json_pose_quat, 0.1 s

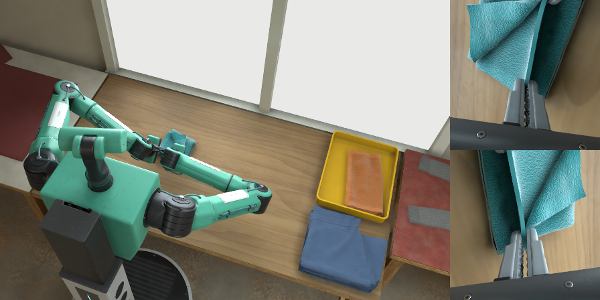R 509 -71 40, 62 7 -78, 78 1 62, 5. L 509 31 41, 63 -7 -78, -78 0 -63, 3. Base. Camera -609 -608 1780, 56 17 -81, 33 -94 3
{"right": {"position": [0.509, -0.071, 0.040], "rotation": [0.211, 0.656, 0.678, 0.256], "gripper": 0.005}, "left": {"position": [0.509, 0.031, 0.041], "rotation": [0.211, -0.657, 0.676, -0.259], "gripper": 0.003}, "base": [0.000, 0.000, 0.000]}

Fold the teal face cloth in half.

{"right": {"position": [0.503, -0.071, 0.042], "rotation": [0.195, 0.672, 0.675, 0.235], "gripper": 0.007}, "left": {"position": [0.507, 0.031, 0.041], "rotation": [0.188, -0.652, 0.693, -0.243], "gripper": 0.000}}
